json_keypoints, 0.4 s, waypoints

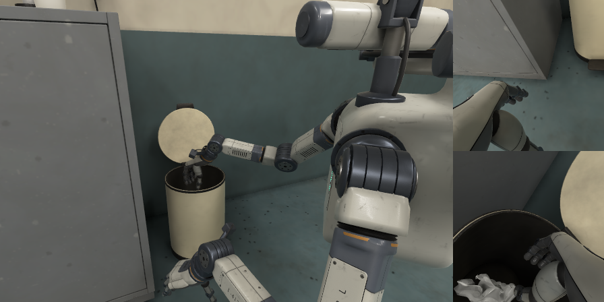R 599 -263 308, 3 11 -99, 94 -33 0, 45, tips 15 17 124, 21 77 126, 4 76 125, -13 76 122, -28 78 109. L 390 127 230, -7 -13 -99, -99 8 6, 96, tips 15 12 123, 21 -106 124, 4 -106 125, -13 -107 122, -28 -104 102. Camera 138 546 817, 33 -87 -36, -93 -36 1
{"right": {"points": [594.6, -276.1, 427.7, 568.1, -252.7, 308.6, 629.1, -274.1, 308.3], "thumb": [14.9, 16.8, 124.4], "index": [21.1, 76.6, 125.7], "middle": [3.9, 76.4, 125.2], "ring": [-12.7, 76.4, 121.9], "little": [-28.0, 78.3, 109.5]}, "left": {"points": [399.2, 142.3, 348.2, 332.6, 131.0, 233.3, 448.0, 122.1, 225.9], "thumb": [15.1, 12.0, 123.1], "index": [21.1, -105.6, 124.2], "middle": [4.0, -106.2, 125.3], "ring": [-12.5, -106.9, 121.5], "little": [-28.1, -104.4, 102.2]}}

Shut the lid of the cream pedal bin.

{"right": {"points": [585.8, -279.9, 527.7, 558.7, -256.4, 408.7, 619.8, -277.7, 408.2], "thumb": [15.4, 17.1, 123.9], "index": [21.1, 76.2, 125.9], "middle": [3.9, 76.4, 124.7], "ring": [-12.9, 76.9, 122.0], "little": [-27.9, 79.2, 109.4]}, "left": {"points": [399.2, 142.4, 349.0, 332.6, 131.2, 234.1, 448.0, 122.2, 226.7]}}
